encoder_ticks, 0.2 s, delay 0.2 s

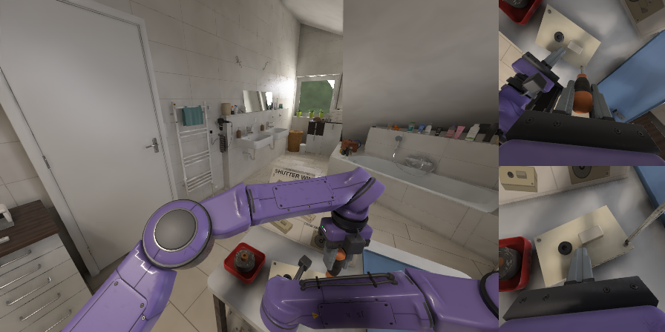R joints 106 18 69 116 24 108 86, 486 -40 56, 65 -21 -73, -32 -95 -1, 0. L joints 121 -10 77 58 89 112 45, 476 -123 211, 0 0 -100, 29 -96 0, 29. Torso joints 687. Base. Camera 137 21 591, 90 21 -38, 23 -97 0
3259,2258,2833,3373,2323,3272,3026,0,3427,1935,2919,2707,3061,3323,2560,29,687,0,0,2048

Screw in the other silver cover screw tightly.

3245,2259,2827,3363,2325,3261,3025,0,3424,1935,2920,2706,3058,3323,3244,0,686,0,0,2048
